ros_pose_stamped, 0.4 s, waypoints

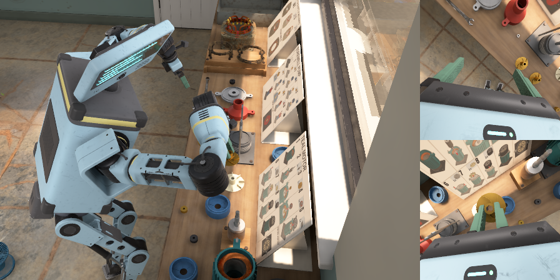R 449 -254 261, 29 -32 -90, -74 -68 0, 20. L 449 275 232, 35 2 -94, 6 -100 0, 110. Base. Camera -12 -1265 1360, 26 68 -68, 93 -36 0
right_pose: {position: {x: 0.4494, y: -0.2541, z: 0.2608}, orientation: {x: 0.893, y: -0.392, z: 0.201, w: 0.088}}
right_gripper: {position: 0.0201}
left_pose: {position: {x: 0.4491, y: 0.2754, z: 0.2323}, orientation: {x: -0.984, y: -0.030, z: -0.176, w: 0.006}}
left_gripper: {position: 0.1100}
base: {forward: 0.0000, left: 0.0000, turn_left: 0.000}

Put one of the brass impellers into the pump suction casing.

right_pose: {position: {x: 0.5305, y: -0.1252, z: 0.2602}, orientation: {x: 0.920, y: -0.324, z: 0.208, w: 0.069}}
right_gripper: {position: 0.0004}
left_pose: {position: {x: 0.4491, y: 0.2754, z: 0.2320}, orientation: {x: -0.984, y: -0.030, z: -0.176, w: 0.005}}
